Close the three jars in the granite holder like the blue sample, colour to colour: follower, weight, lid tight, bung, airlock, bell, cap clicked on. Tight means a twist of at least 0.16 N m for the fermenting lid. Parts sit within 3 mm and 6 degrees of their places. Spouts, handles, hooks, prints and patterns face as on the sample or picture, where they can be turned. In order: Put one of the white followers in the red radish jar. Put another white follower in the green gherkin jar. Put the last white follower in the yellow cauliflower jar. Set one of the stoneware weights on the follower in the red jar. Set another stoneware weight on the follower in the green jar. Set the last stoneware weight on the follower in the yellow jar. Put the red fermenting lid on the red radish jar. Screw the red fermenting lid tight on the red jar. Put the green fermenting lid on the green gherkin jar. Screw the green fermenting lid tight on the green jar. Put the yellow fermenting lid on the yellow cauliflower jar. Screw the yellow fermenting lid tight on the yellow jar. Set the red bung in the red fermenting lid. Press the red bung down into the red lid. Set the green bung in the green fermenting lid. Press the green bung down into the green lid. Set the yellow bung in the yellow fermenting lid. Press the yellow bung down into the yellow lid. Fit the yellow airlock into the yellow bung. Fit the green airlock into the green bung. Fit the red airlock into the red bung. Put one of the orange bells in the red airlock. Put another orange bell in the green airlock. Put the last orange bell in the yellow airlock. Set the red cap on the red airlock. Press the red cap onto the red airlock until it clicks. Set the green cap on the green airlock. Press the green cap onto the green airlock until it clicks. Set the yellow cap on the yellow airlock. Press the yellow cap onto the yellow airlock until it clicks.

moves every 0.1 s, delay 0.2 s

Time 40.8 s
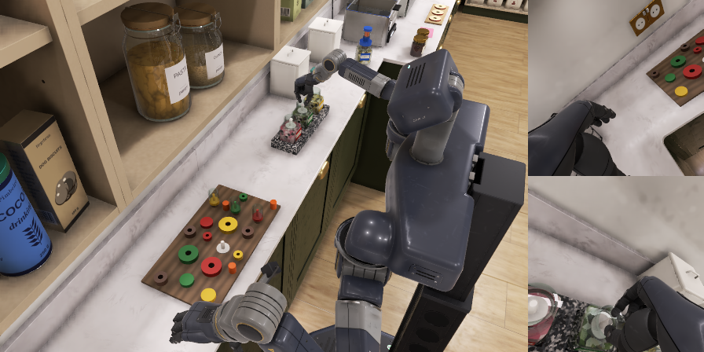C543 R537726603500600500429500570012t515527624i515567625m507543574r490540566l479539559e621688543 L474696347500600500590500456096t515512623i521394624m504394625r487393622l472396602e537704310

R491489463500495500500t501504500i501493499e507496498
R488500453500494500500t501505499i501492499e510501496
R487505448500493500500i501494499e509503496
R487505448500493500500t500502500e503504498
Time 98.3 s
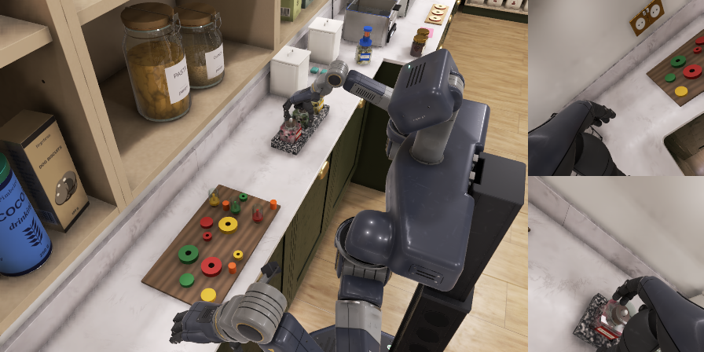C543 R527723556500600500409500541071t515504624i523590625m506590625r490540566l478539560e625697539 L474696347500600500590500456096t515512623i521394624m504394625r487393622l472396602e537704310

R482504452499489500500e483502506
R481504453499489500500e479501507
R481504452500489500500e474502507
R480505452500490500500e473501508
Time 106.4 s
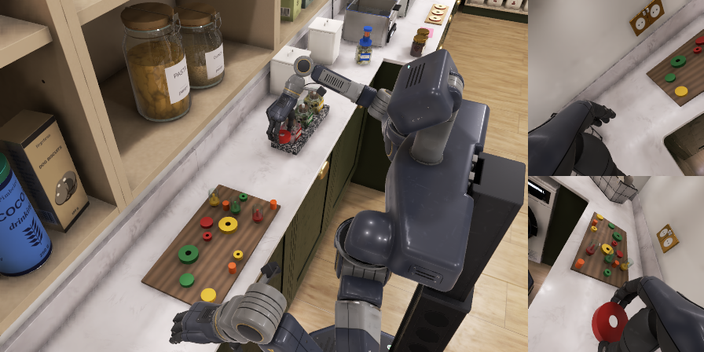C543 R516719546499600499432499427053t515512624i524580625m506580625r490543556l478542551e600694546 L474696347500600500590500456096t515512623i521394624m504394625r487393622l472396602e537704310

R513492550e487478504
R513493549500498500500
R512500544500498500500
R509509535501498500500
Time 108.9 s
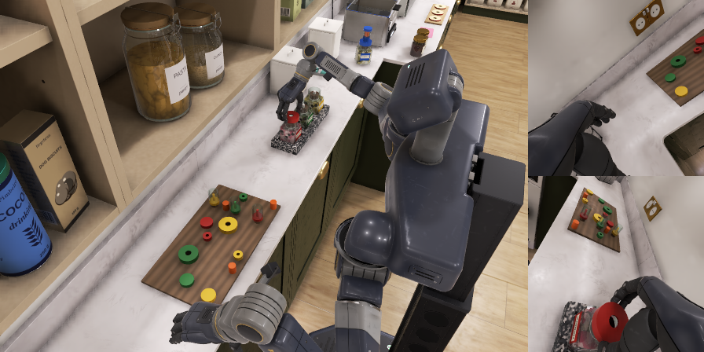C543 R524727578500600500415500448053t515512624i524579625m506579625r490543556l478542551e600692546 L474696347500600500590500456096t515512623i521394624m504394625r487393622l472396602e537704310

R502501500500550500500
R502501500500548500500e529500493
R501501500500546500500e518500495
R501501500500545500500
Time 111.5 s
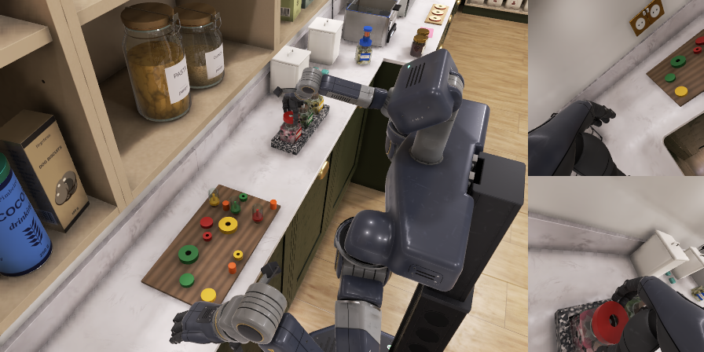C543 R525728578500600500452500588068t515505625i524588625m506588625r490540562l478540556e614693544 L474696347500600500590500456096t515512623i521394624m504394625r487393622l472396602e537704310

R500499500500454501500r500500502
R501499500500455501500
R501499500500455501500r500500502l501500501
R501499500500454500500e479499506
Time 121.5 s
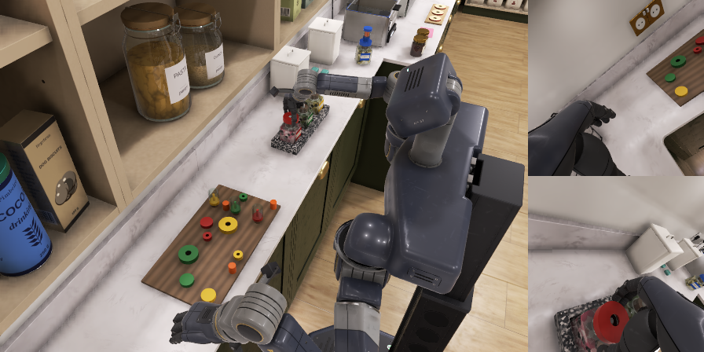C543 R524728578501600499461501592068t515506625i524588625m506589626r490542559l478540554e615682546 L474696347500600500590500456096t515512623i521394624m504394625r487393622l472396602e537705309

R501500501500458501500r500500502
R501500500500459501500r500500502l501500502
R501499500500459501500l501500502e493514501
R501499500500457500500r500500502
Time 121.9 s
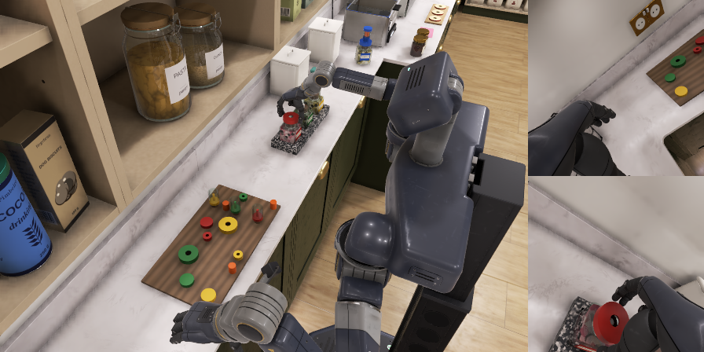C543 R524728578500600499412501548068t515505625i524588625m506589626r490541564l478540557e621686543 L474696347500600500590500456096t515512623i521394624m504394625r487393622l472396602e537705309

R501499500501454500500
R501500499501452500500l500500501
R501500499500450500500e454493509
R501499499500452500500e449483508
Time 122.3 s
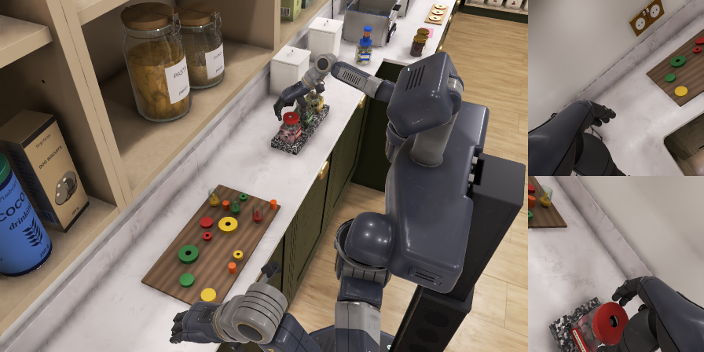C543 R524728578500600500402500482068t515505625i524588625m506589626r490541566l478540559e610690546 L474696347500600500590500456096t515512623i521394624m504394625r487393622l472396602e537705310

R501499500501461501500
R501499500501472501500t500504500i500495500m500495500
R502499499500485500500
Rt500504500i500495500m500495500
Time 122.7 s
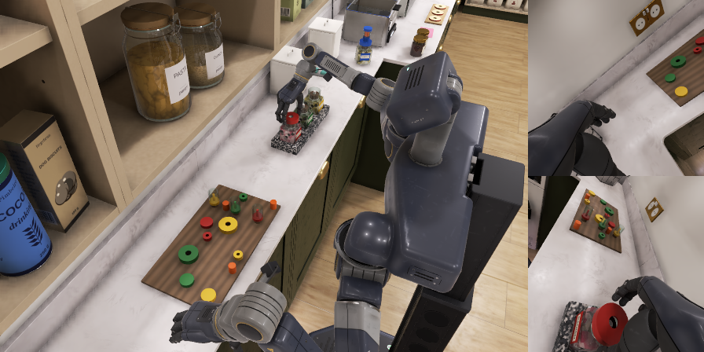C543 R524728578499600500433499426067t515505625i524588625m506588626r490541566l478540559e591685548 L474696347500600500590500456096t515512623i521394624m504394625r487393622l472396602e537705310

R502500500t500504500i500495500m500495500
Rt500504500i500495500m500495500
Rt500504500i500495500m500494500
R500500500500503500500t500501500i500499500m500499499
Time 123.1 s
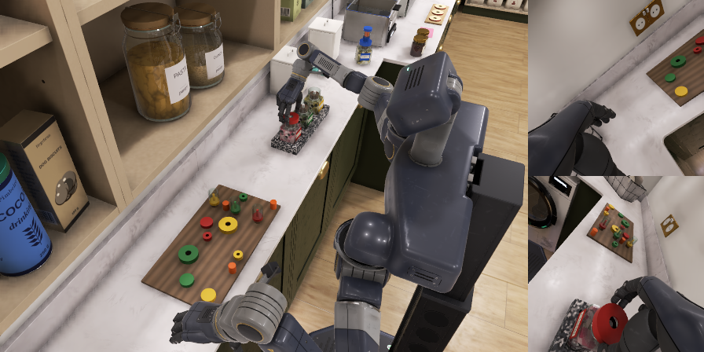C543 R524728578500600499439499421056t515510625i524581625m506581626r490541566l478540559e589684548 L474696347500600500590500456096t515512623i521394624m504394625r487393622l472396602e537705310

R501500500500513500500t501505500i500498500m500498499r500500499e516501502
R502500500500525500500t501511499i499497499m500496498r500500497l501500498
R502500500500537500500t501513499i499495499m500495499
R502499500500546500500t501511499m500494499r500500497l501501497e551508494
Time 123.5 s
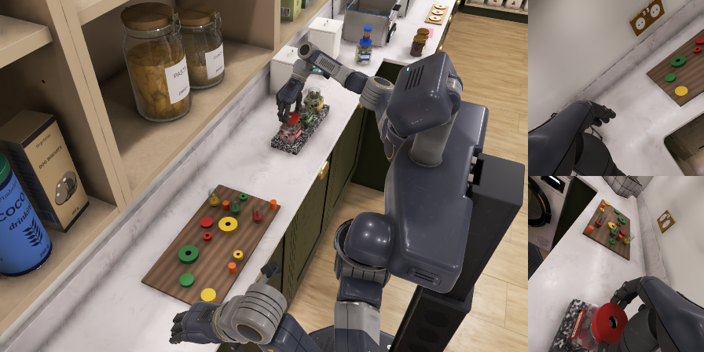C543 R524728578500600500429500430054t515510625i524580626m506580625r490541566l478540559e597686548 L474696347500600500590500456096t515512623i521394624m504394625r487393622l472396602e537705310

R501499499500549500500t501511499i499493500m500492499r500500497
R501499499500549500500l501500498
R501499499501545500500r500500497l500500498e529489493
R501499499501542500500
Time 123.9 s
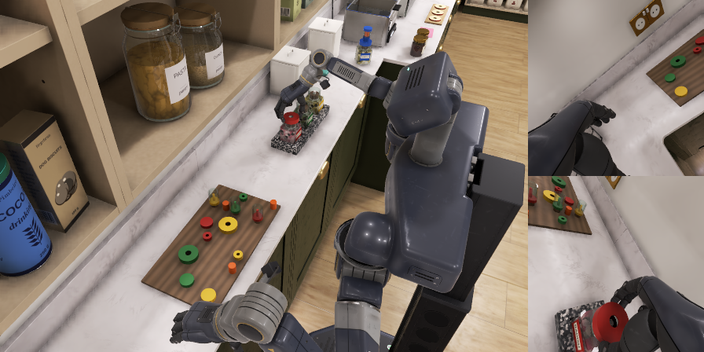C543 R524728578500600499400501501053t514512624i524579625m506580625r490541562l479540556e617687545 L474696347500600500590500456096t515512623i521394624m504394625r487393622l472396602e537705309

R501499498500540500500m500493499r500501497l500500498
R501499498500540500500
R501500499500541500500t503511499r500501497l500501498
R501500499500542500500
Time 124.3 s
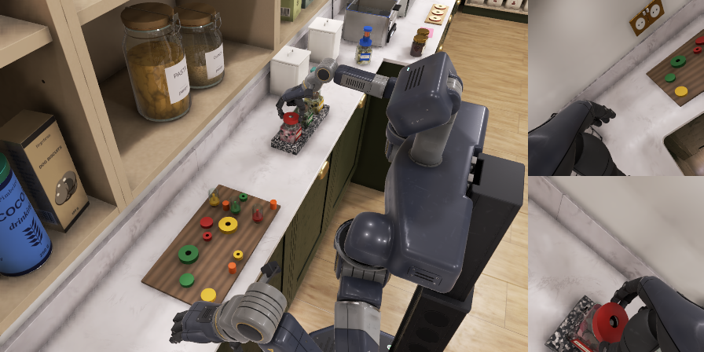C543 R524728578500600499415500552053t514512624i524580626m506580625r490541559l478540554e622679544 L474696347500600500590500456096t515512623i521394624m504394625r487393622l472396602e537705309

R501499498500544499500
R501499498500547499500r500501499l500501499e460489509
R501499498500548499500
R501499498500542499500e456496505
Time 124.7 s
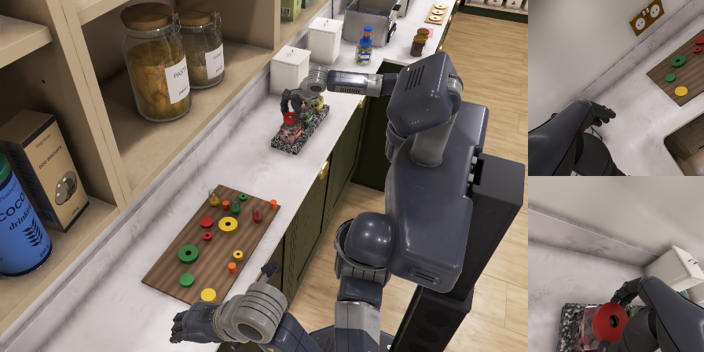C543 R524728578499600499465501594053t515512624i524580626m506581625r490542557l478541552e611674547 L474696347500600500590500456096t515512623i521394624m504394625r487393622l472396602e537704310

R500499498500532499500
R500499498500518499500
hold
R501499498
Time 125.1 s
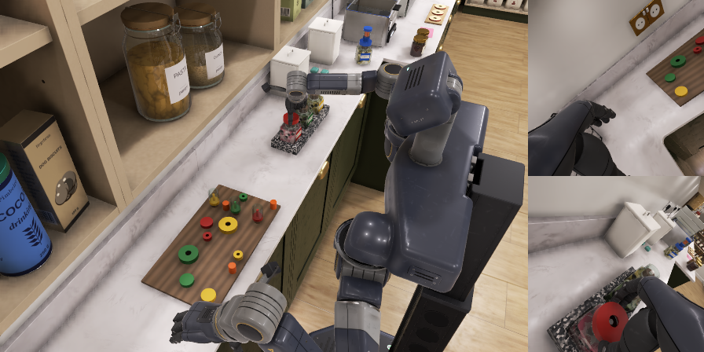C543 R524728578499600500520500598053t515512624i524580626m506580625r490542556l478542551e598673548 L474696347500600500590500456096t515512623i521394624m504394625r487393622l472396602e537705310

hold
Rt500509499i500494499m500494499
Rt500503500i500498500m500498500
Rt500499500i500501500m500501500
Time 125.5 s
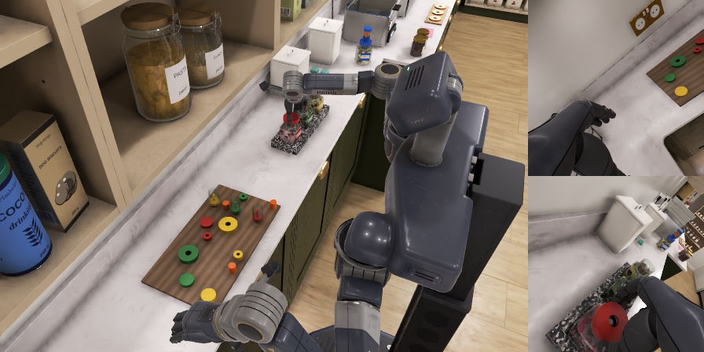C543 R524728578500600500522500598055t516511624i524581626m506582626r490542556l478542551e597673548 L474696347500600500590500456096t515512623i521394624m504394625r487393622l472396602e537705310

Rt500498500i500502500m500502500
R500499499500499500500t500497500i500503500m500503500
R500499499500490500500t500495500i500503500m500503500
R501499499500479500500t500495500i499505500m500506500r500499504l500500502e518498499
R502500500500467500500m500504500l501498505
R502500500500458500500t499498500r500497505l501496504e538503495
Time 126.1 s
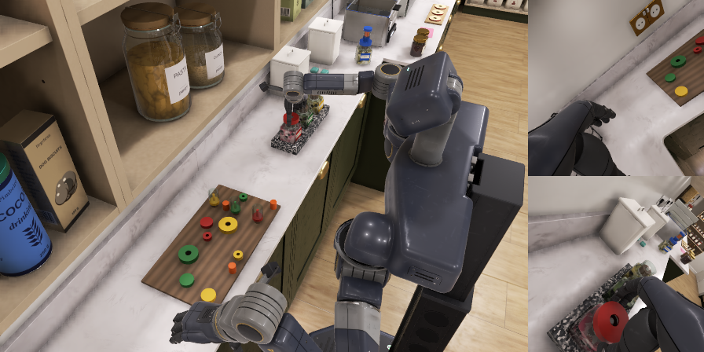C543 R524728578500600500511500599062t516508624i524585626m506585626r490542556l478542551e602673548 L474696347500600500590500456096t515512623i521394624m504394625r487393622l472396602e537705310

R502499500500454500500i500501500r500499505l501498504
R501499500500453501500r500500504l500500503e534510492 Le499501500
R501499500500456501500r500501503l500501503e526506492
R501499500500459501500r500500502l500500502
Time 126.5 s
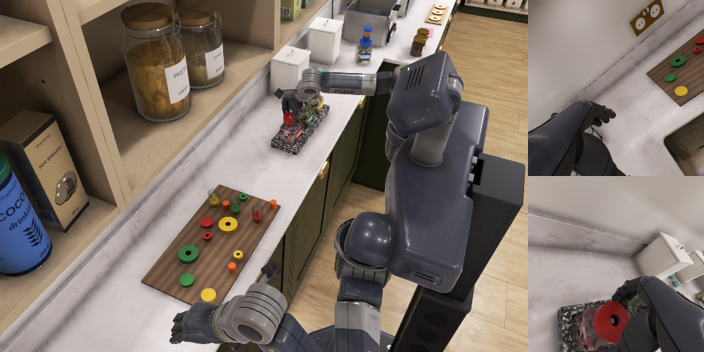C543 R524728578501600500449501586068t515505624i523588626m506589626r490540563l479539557e618676545 L474696347500600500590500456096t515512623i521394624m504394625r487393622l472396602e537705310

R501499500500461501500t500501500
R501499501500461501500
R501500501500460500500r500500501e489517503
R501500500501457500500
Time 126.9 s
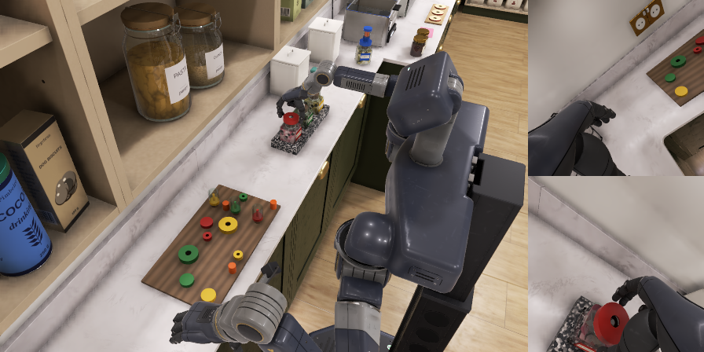C543 R524728578500600499406500533068t515505624i523588626m506589626r490540565l478539559e622683544 L474696347500600500590500456096t515512623i521394624m504394625r487393622l472396602e537705310

R501499499501454500500
R501499499500452500500
R500500499500454500500e455495507
R500500499500463501500
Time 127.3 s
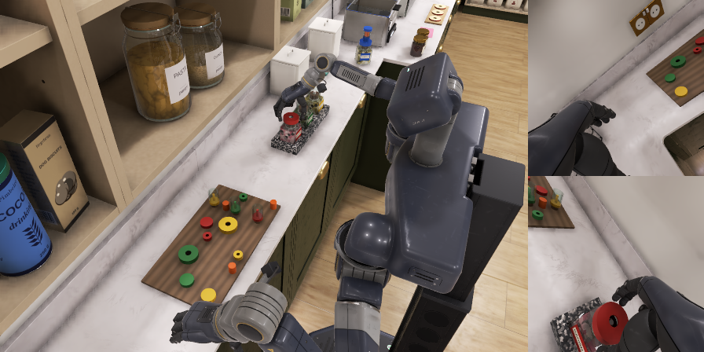C543 R524728578500600500403500475068t515505624i523588626m506589626r490540566l478539559e609688546 L474696347500600500590500456096t515512623i521394624m504394625r487393622l472396602e537705309

R501499499500473500500t500505500i500496500m500495500e468488502
R502499499501486500500
R502498500501496500500t500505500i500496500m500495500
Rt500499500i500496500m500495500
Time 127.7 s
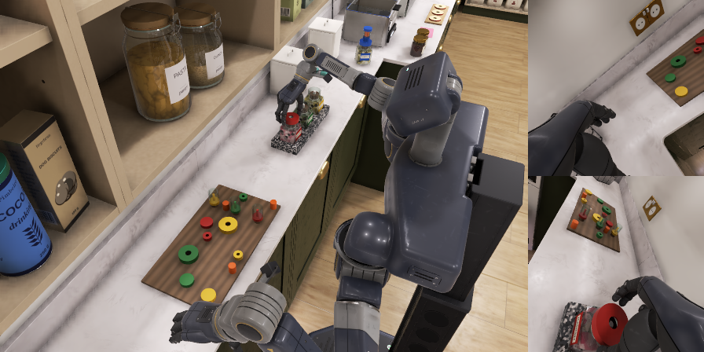C543 R524728578500600499428499431063t515508624i523586626m506586626r490540566l478539559e596684548 L474696347500600500590500456096t515512623i521394624m504394625r487393622l472396602e537705310

Ri500496500m500495500
Ri500495500m500494500
R500500500500503500500i500495500m500500499
R501500500500512500500i500495500
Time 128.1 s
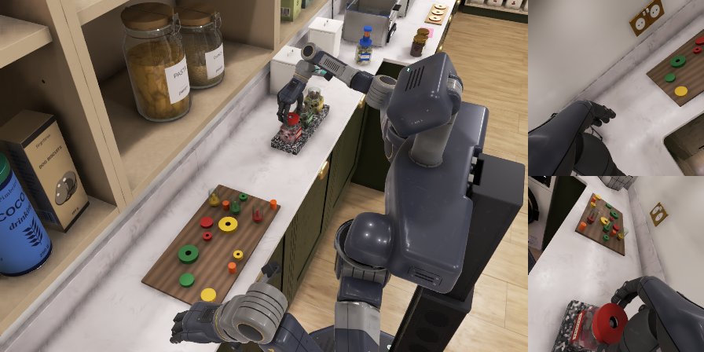C543 R524728578500600499429499430058t515508624i523581626m506581626r490540566l478539559e596684548 L474696347500600500590500456096t515512623i521394624m504394625r487393622l472396602e537705309

R502500500500523500500t500502500i500499500m500498500
R502500500500535500500t500507500i500498500m500495500r500500499e539505496
R502499500500544500500t500512500i500496499m500493499r500500497l501500497
R502499500500547500500t501512499i499495499e541493492
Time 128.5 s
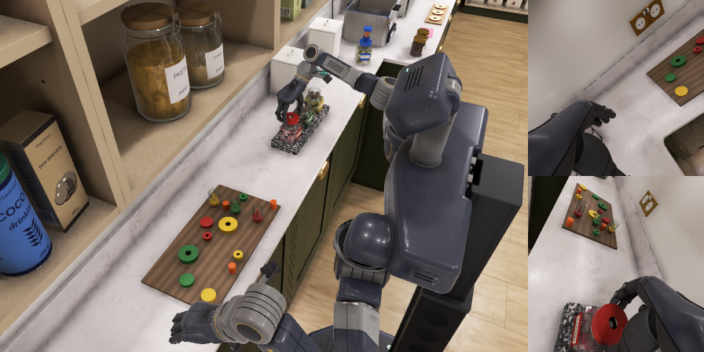C543 R524728578500600500409500458055t515509624i524579626m506579626r490540566l478539559e607686547 L474696347500600500590500456096t515512623i521394624m504394625r487393622l472396602e537705310

R502499500500546500500t501510499i499494499m500492498r500500497
R502499499501543500500r500500497l501500498
R501499499501540500500r500500497l501500498e513473496
R502499499500538500500t502509500r500500497l500500498
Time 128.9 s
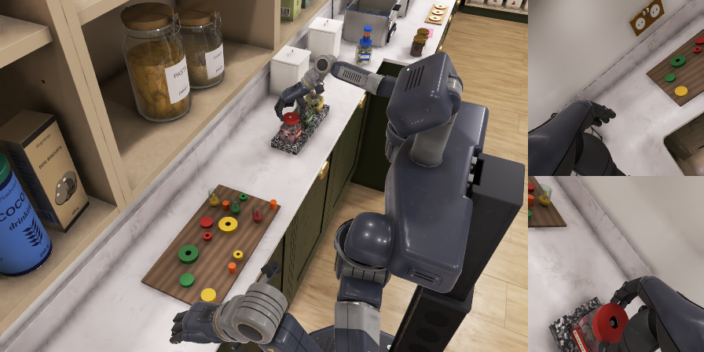C543 R524728578500600499402501518053t514511624i524579625m507580625r490540563l479539556e621680544 L474696347500600500590500456096t515512623i521394624m504394625r487393622l472396602e537705310

R502499499500538500500r500500497l500500498e496486501
R501500499500539500500e489503504
R501500499500541500500r500501498l500501498
R501499499500544499500
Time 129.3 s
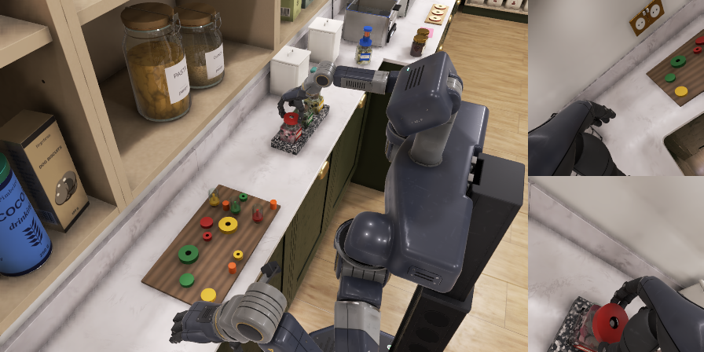C543 R524728578500600500428500569053t515510625i524578625m507579625r491540559l479539554e620675544 L474696347500600500590500456096t515512623i521394624m504394625r487393622l472396602e537705310

R501500499500546499500
R501500499500546499500r499501498l500501499
R502499498500539499500e461495504
R502499498500530499500t506510500i499496500r499501499l500501499
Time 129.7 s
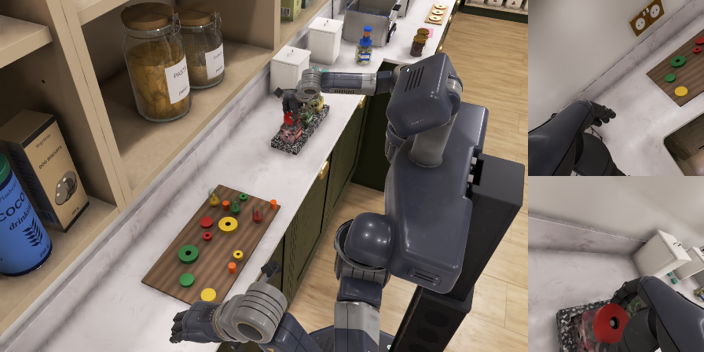C543 R524728578499600500494500600053t512511624i524577625m507580625r490541557l479541552e605673547 L474696347500600500590500456096t515512623i521394624m504394625r487393622l472396602e537705309

R503499498500517498500
R504500498m498490498r500502499
R504500498499502499500t501507499
hold
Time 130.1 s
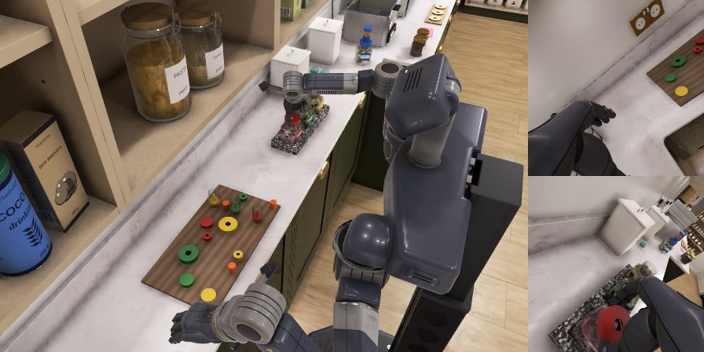C543 R523728578499600501521499598050t516513625i524575625m507580625r490542556l478542551e597672548 L474696347500600500590500456096t515512623i521394624m504394625r487393622l472396602e537705309

R503501499t500505500i499499500m499493499
Rt500502500i500499500m500498500
Rt501500500i500501500m500501500r500499500
Rt501498500i500502500m500502500
R503501499499499499500t500497500i500504500m500503500
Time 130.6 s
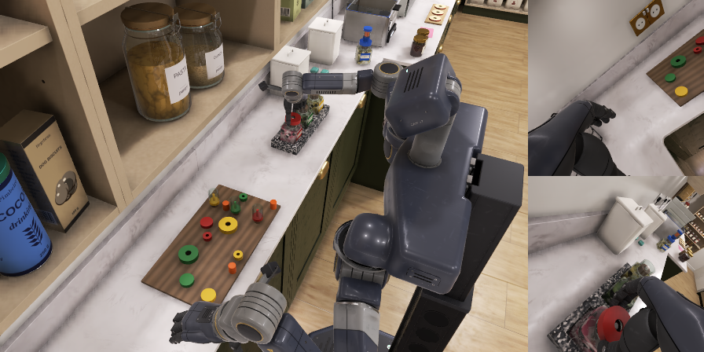C543 R524728578499600500522500598052t516512625i524576625m507581625r490543556l478542551e597672548 L474696347500600500590500456096t515512623i521394624m504394625r487393622l472396602e537705309

R502500499500489499500t500496500i500504500m500504500
R501500500500476500500t499494500i499511500m500506500r500498503l500499504
R501499499500464500500t499496500i499510500r500498506l500499503e535500497
R502499499500456500500t499498500i499507500m500502500r500499505l501498505
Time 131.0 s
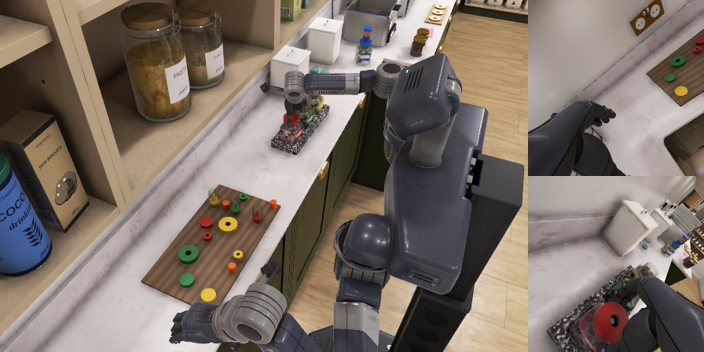C543 R524729578500600500497500600065t516506625i524586626m507587625r490541558l478541553e602673548 L474696347500600500590500456096t515512623i521394624m504394625r487393622l472396602e536705309

R502499500500453500500t499500500i500501500r500500503l500500503e538509493
R501499500500453501500i500498500r500500502l500500503e532507492
R500499500500460501500r500500502l500500502e524505493
R500499501500470501500t499502500i500498500m500497500r500500504l501499503
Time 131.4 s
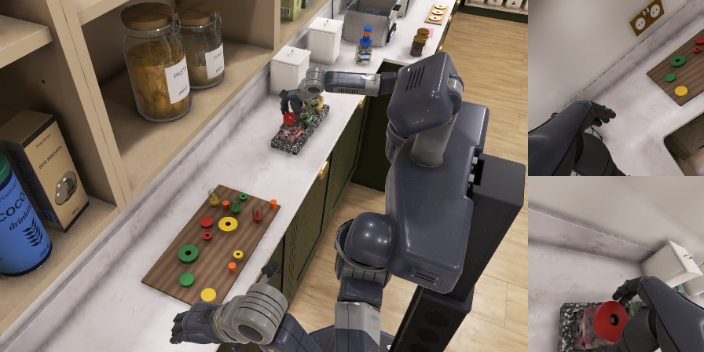C543 R524728578501600500439501579068t516505625i523590626m507588625r490540562l478540557e618675545 L474696347500600500590500456096t515512623i521394624m504394625r487393622l472396602e537705310

R500499500500483501500t500504500i500496500m500495500
Ri500496500m500495500
Rt500503500i500496500m500495500
R502499500500500500500t500503500i500496500m500495500
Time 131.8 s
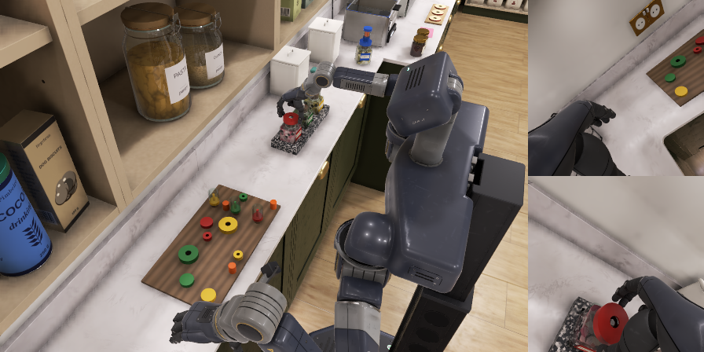C543 R524728578500600500419500559061t515508625i523586626m507584625r490540566l479539559e622678544 L474696347500600500590500456096t515512623i521394624m504394625r487393622l472396602e537705310

Rt500503500i500496500m500498500
R502500499500501500500t500503500i500495500m500500499
R501499499500510500500t500499500i500495500e496490501
R501499499500521500500t500500499i500499500m500498500
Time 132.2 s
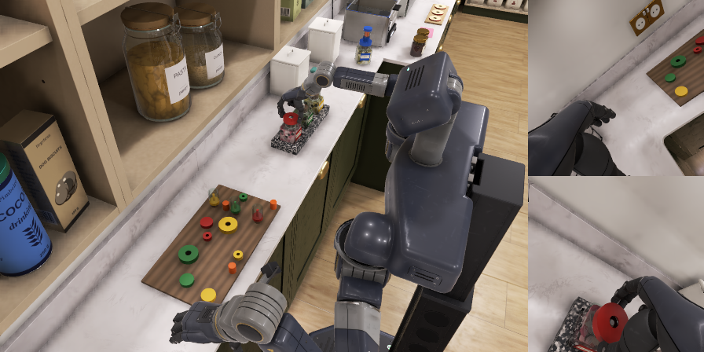C543 R524728578500600500419500559056t515511625i523581626m507582625r490540566l479539560e622678544 L474696347500600500590500456096t515512623i521394624m504394625r487393622l472396602e537705310

R502500499500532500500t500505500i500498500m500495500r500500499l500500499e484499505
R502500500500540499500t500510499i499496499m499494499r500500497l500500497
R501499500500537500500t500511499i499494499m499493499l501500497
R501499500500528500500t503510499r500500497
